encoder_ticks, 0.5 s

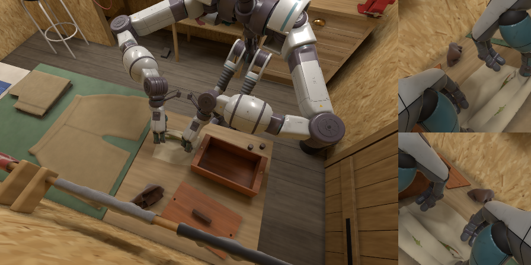R joints 98 44 -79 114 -131 63 -137, 708 -42 848, 0 0 -100, 86 51 0, 41, tips 22 27 153, 30 89 154, 6 88 154. L joints 102 46 -87 125 37 -86 86, 652 96 841, -1 0 -100, -100 -9 1, 40, tips 22 -28 153, 30 -88 154, 5 -88 154. Torso joints 396. Camera 974 356 1690, -40 -27 -88, -59 81 2
3165,2548,1146,3347,559,2766,490,41,22,27,153,30,89,154,6,88,154,3206,2574,1054,3474,2469,1074,3029,40,22,-28,153,30,-88,154,5,-88,154,396

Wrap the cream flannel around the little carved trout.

3189,2542,1159,3343,590,2786,481,41,22,27,153,29,89,155,6,88,154,3226,2577,1079,3473,2505,1061,3008,40,22,-28,153,30,-89,154,6,-88,155,396
